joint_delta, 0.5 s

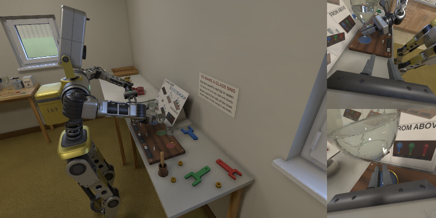R joints 69 -6 -124 72 -10 -52 -62, 510 153 69, 80 46 -39, 50 -87 0, 8. L joints 69 71 -102 69 -21 76 -120, 401 345 131, 1 -87 -50, -100 -1 0, 35. Torso joints 463. Base. Camera 154 -980 746, 32 83 -46, 92 -38 -5

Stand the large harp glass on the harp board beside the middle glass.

R492496498488496505502515 B500500500
